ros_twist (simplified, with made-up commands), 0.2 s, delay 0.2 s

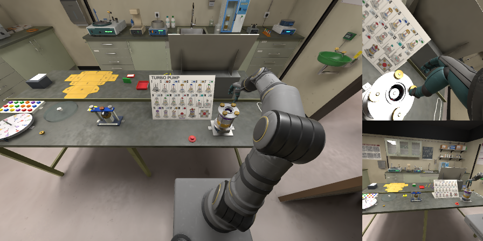R 550 -128 257, 6 1 -100, 99 10 6, 58, tips 13 6 105, 18 76 105, 3 76 105. Base. Head 0 50. Camera 17 158 687, 64 0 -77, 0 -100 0

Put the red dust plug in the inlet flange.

twist: {linear: {x: -0.100, y: 0.158, z: -0.147}, angular: {x: -0.01, y: 0.00, z: 0.58}}
gripper: {position: 0.038}
thumb: {thumb_x: 0.000, thumb_y: 0.017, thumb_z: 0.000}
index: {index_x: 0.000, index_y: 0.002, index_z: -0.001}
middle: {middle_x: 0.000, middle_y: 0.002, middle_z: 0.000}
cmd_vel: {linear: {x: 0.000, y: 0.000}, angular: {z: 0.00}}
head: {pan: 0.00, tilt: 0.00}
